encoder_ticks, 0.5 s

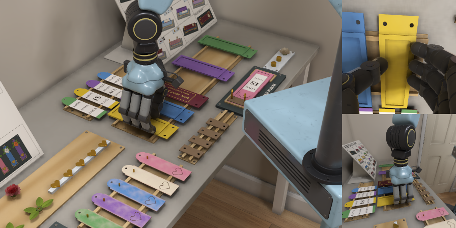R joints -19 39 24 124 -38 25 -50, 466 330 34, 0 0 -100, -54 84 0, 33, tips 0 -30 176, 30 26 178, 0 26 178, -30 26 178. Torso joints 516. Camera -551 719 853, 73 -33 -60, -41 -91 -1
1835,2488,2322,3462,1618,2328,1484,33,0,-30,176,30,26,178,0,26,178,-30,26,178,516

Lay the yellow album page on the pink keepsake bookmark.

1841,2480,2328,3464,1623,2334,1480,18,0,-19,172,30,20,177,0,21,176,-30,21,176,516
